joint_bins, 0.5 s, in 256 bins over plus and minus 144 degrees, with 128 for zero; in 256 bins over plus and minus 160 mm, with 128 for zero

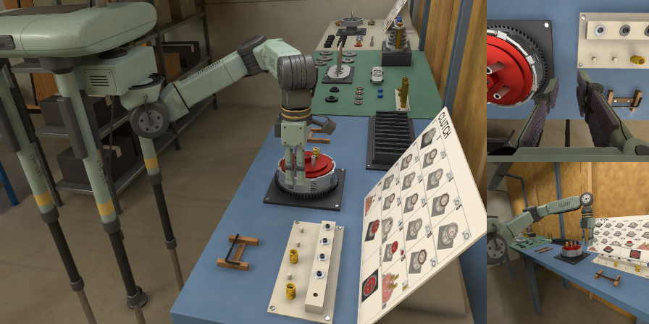R joints -37 110 80 101 68 95 -67, 687 -140 125, -1 0 -100, 0 -100 0, 28. Torso joints 618. Base. Camera 834 -919 605, -29 82 -49, 95 29 -8

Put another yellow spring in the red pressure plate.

144 126 135 118 131 125 123 65 128 128 128 128
